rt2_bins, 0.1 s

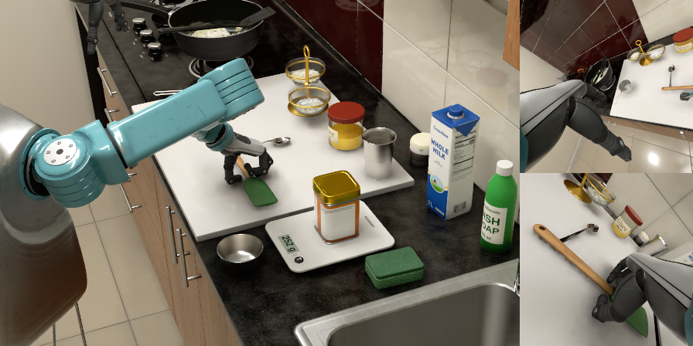R 531 -316 -5, 0 0 -100, 71 -71 0, 16, tips 17 25 106, 17 68 107, 6 43 74. L 495 -26 314, 0 0 -100, -100 0 0, 96, tips 15 12 123, 21 -106 124, 4 -106 125. Camera -863 -1063 1056, 74 38 -55, 42 -90 -6

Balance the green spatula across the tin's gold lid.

0 128 128 127 128 128 128 206 128 128 128 128 128 128 128 128 128 128 128 128 128 128 128 0 128 128 128 128 128 128 128 128 128
